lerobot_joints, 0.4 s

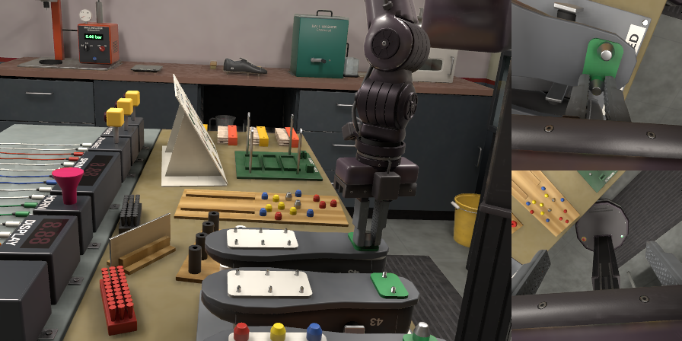R joints 148 11 -101 98 -84 55 174, 376 23 589, 0 0 -100, 0 -100 0, 110. L joints -21 116 -92 107 24 8 51, 17 590 155, 1 0 -100, -67 -74 -1, 16. Torso joints 938. Base. Camera -239 1269 487, 54 -78 -32, -81 -58 5
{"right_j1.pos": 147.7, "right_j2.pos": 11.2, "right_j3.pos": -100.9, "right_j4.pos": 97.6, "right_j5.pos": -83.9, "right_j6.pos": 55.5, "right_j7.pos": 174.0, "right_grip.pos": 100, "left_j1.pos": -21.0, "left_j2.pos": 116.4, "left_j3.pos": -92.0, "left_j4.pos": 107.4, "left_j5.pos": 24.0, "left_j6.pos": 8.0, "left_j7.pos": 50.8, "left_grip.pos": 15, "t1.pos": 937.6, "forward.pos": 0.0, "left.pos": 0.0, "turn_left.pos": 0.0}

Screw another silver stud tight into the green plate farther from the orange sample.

{"right_j1.pos": 147.6, "right_j2.pos": 11.1, "right_j3.pos": -100.9, "right_j4.pos": 97.5, "right_j5.pos": -83.9, "right_j6.pos": 55.5, "right_j7.pos": 174.1, "right_grip.pos": 100, "left_j1.pos": -31.8, "left_j2.pos": 116.0, "left_j3.pos": -85.7, "left_j4.pos": 106.6, "left_j5.pos": 28.8, "left_j6.pos": 6.7, "left_j7.pos": 2.8, "left_grip.pos": 0, "t1.pos": 937.7, "forward.pos": 0.0, "left.pos": 0.1, "turn_left.pos": 0.0}
